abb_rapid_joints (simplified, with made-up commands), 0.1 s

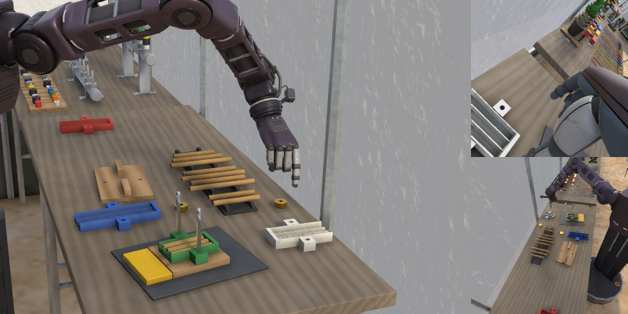R joints 18 114 -63 100 79 -70 139, 168 -614 149, 1 0 -100, -74 -68 0, 51, tips 13 -4 104, 13 83 105, 6 36 62, -8 34 56, -18 33 49. Torso joints 707. Base. Camera -1125 -852 676, 91 24 -35, 26 -97 2
MoveAbsJ [17.6,114.4,-63.1,99.8,79.2,-70.1,139.3], v10, fine, tool0;
g_MoveTo 51.2;
Set_thumb [12.7,-4.2,104.5];
Set_index [12.7,82.7,105.4];
Set_middle [5.6,36.5,61.9];
Set_ring [-8.4,33.6,55.6];
Set_little [-18.3,33.4,49.2];
Set_torso [707.5];
Set_base [0.0,0.0,0.0];

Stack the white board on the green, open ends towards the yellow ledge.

MoveAbsJ [6.9,106.6,-56.0,90.6,82.6,-70.8,144.3], v500, fine, tool0;
g_MoveTo 50.8;
Set_thumb [12.7,-4.1,104.5];
Set_index [12.9,82.8,105.6];
Set_middle [5.5,36.7,62.2];
Set_ring [-8.5,33.6,55.0];
Set_little [-18.1,33.4,49.0];
Set_torso [708.8];
Set_base [0.1,0.1,0.0];
